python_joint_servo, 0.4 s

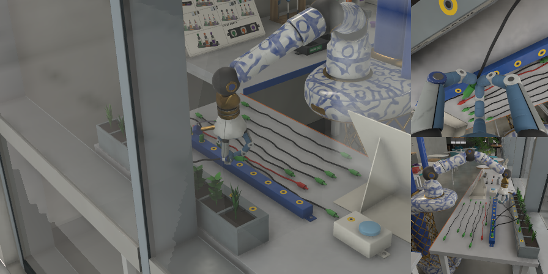R joints -35 65 -47 72 42 68 133, 604 83 86, -10 -7 -99, -83 -54 12, 3, tips 0 -14 131, 2 2 133, -10 6 131. Torso joints 577. Base. Camera 1569 1372 1013, -50 -73 -47, -81 58 -5
arm.servo_j([-0.615, 1.129, -0.827, 1.254, 0.733, 1.182, 2.321])
arm.gripper.move(0.003)
arm.move_thumb(0.000, -0.014, 0.131)
arm.move_index(0.002, 0.002, 0.133)
arm.move_middle(-0.010, 0.006, 0.131)
torso.move(0.577)
base.move(0.000, 0.000, 0.000)

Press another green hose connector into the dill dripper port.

arm.servo_j([-0.529, 0.855, -0.827, 1.570, 0.601, 1.112, 1.726])
arm.gripper.move(0.000)
arm.move_thumb(0.000, -0.006, 0.127)
arm.move_index(-0.010, -0.006, 0.123)
arm.move_middle(-0.001, 0.001, 0.125)
